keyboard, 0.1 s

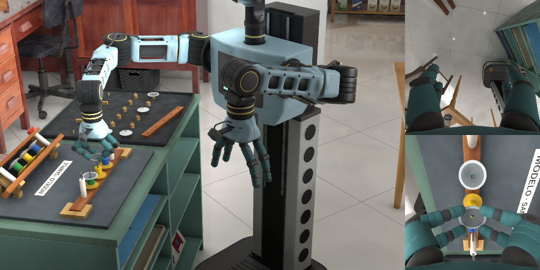R -339 861 1644, 0 100 0, -98 0 21, 19, tips 19 -18 109, 19 18 109, -19 18 109, -19 -18 109. L 69 671 1222, 0 100 0, -67 0 74, 112, tips 19 66 131, 19 -66 131, -19 -66 131, -19 66 131. Base. Camera 947, -1 43 90, 100 2 0

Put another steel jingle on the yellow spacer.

R> f7 x15
